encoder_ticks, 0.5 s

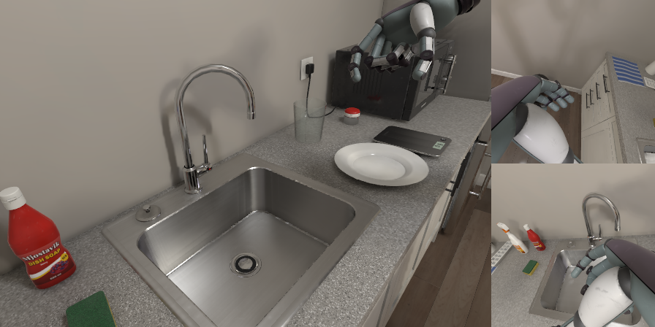R joints 54 -49 4 121 3 42 55, 253 -508 1294, 75 10 -65, -3 -98 -18, 51, tips 15 -6 141, 15 86 141, 7 35 80, -9 32 70, -22 32 63. L joints -34 -6 0 98 -7 55 70, 489 32 1352, -3 -79 -61, -90 -23 36, 114, tips 15 24 137, 21 -109 141, 4 -109 141, -13 -110 136, -28 -111 118. Torso joints 527. Camera 721 -345 1406, -61 -62 -50, -69 72 -6
2658,1489,2093,3426,2082,2531,2673,51,15,-6,141,15,86,141,7,35,80,-9,32,70,-22,32,63,1665,1982,2051,3159,1965,2669,2849,114,15,24,137,21,-109,141,4,-109,141,-13,-110,136,-28,-111,118,527

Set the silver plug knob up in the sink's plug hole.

2641,1687,2098,3367,1953,2402,2527,29,15,11,140,15,72,141,6,35,79,-9,31,71,-22,31,63,1665,1982,2051,3159,1965,2669,2849,114,15,24,137,21,-109,141,4,-109,141,-13,-110,136,-28,-111,118,527
